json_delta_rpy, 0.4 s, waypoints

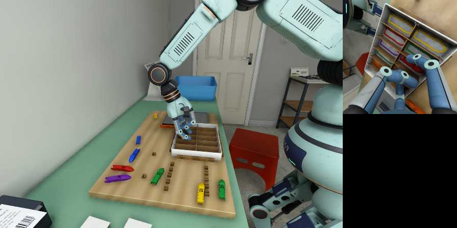R 430 40 872, -45 -2 -89, 89 1 -45, 36, tips 0 27 106, 21 12 148, -23 13 148. Base. Camera 378 592 1181, 21 -90 -39, -97 -22 -2

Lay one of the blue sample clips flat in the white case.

{"arm": {"position": {"x": 3.5, "y": 1.1, "z": 15.3}, "rotation": {"roll": -0.2, "pitch": -0.1, "yaw": -1.0}, "grip": 0.25, "thumb": {"thumb_x": 0.0, "thumb_y": -0.2, "thumb_z": -0.8}, "index": {"index_x": -0.7, "index_y": -0.4, "index_z": -0.3}, "middle": {"middle_x": 2.0, "middle_y": -0.9, "middle_z": -1.3}}, "base": {"forward": 0.0, "left": -0.1, "turn_left": 0.0}}
